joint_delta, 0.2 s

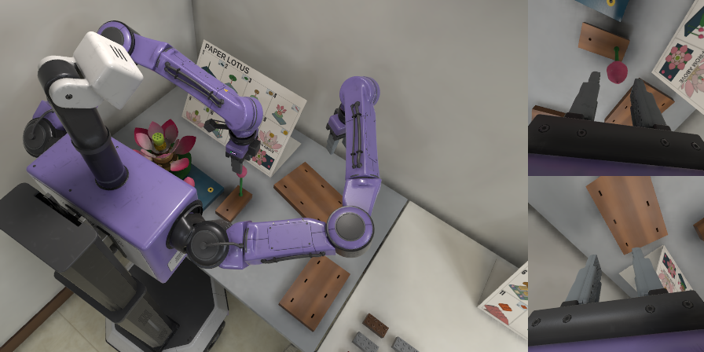R joints 121 60 72 90 -32 -124 16, 520 -351 258, 0 0 -100, -83 56 0, 42. L joints 125 -6 79 90 -27 -92 32, 338 -143 217, 0 0 -100, 99 10 0, 42. Torso joints 647. Base. Camera -150 -451 1085, 48 23 -85, 53 -85 7

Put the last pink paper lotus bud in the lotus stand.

L484496485508478524496500 B500500500
